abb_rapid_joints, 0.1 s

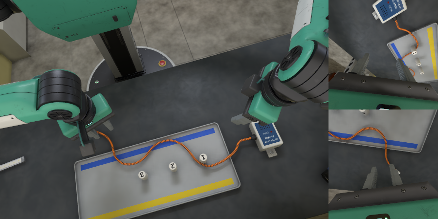R joints 99 24 -91 109 -82 90 -113, 496 -28 106, 0 0 -100, 31 -95 0, 32. L joints 90 57 -76 94 111 -107 93, 555 324 157, -24 -22 -95, 76 -65 -5, 69. Torso joints 477. Camera 734 146 661, -41 0 -91, 25 96 -11
T_ROB_R: MoveAbsJ [99.0,24.3,-91.1,109.1,-81.6,89.5,-113.2], vmax, fine, tool0;
T_ROB_R: g_MoveTo 31.5;
T_ROB_L: MoveAbsJ [90.4,56.5,-75.7,94.4,110.7,-106.9,93.1], vmax, fine, tool0;
T_ROB_L: g_MoveTo 69.2;
Set_torso [477.3];

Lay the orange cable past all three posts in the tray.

T_ROB_R: MoveAbsJ [98.3,24.6,-91.6,109.6,-82.4,89.1,-113.2], vmax, fine, tool0;
T_ROB_L: MoveAbsJ [90.3,56.5,-75.8,94.3,110.6,-106.8,93.0], vmax, fine, tool0;
